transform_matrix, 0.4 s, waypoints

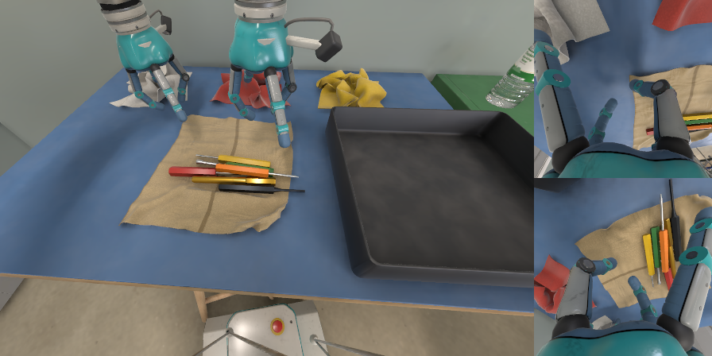R 445 -49 83, -2 0 -100, -17 99 0, 27, tips 0 -20 123, 97 0 108, 0 20 123, -96 0 109. L 565 130 46, -1 -9 -100, 42 -90 8, 28, tips 0 21 123, 96 0 109, 0 -21 123, -96 0 109. Base. Head -9 52. Camera 151 -11 278, 61 -9 -79, -15 -99 0
right matrix: -0.986 -0.167 -0.015 0.445 -0.167 0.986 -0.003 -0.049 0.016 -0.001 -1.000 0.083; gripper: 0.027; thumb: 0.000 -0.020 0.123; index: 0.097 0.000 0.108; middle: 0.000 0.020 0.123; ring: -0.096 0.000 0.109
left matrix: 0.908 0.418 -0.009 0.565 0.415 -0.905 -0.092 0.130 -0.046 0.080 -0.996 0.046; gripper: 0.028; thumb: 0.000 0.021 0.123; index: 0.096 0.000 0.109; middle: 0.000 -0.021 0.123; ring: -0.096 0.000 0.109
base: 0.000 0.000 0.000
head: -0.150 0.902

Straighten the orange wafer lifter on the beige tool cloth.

right matrix: -0.816 -0.578 -0.007 0.420 -0.578 0.816 -0.004 -0.033 0.008 0.001 -1.000 0.078
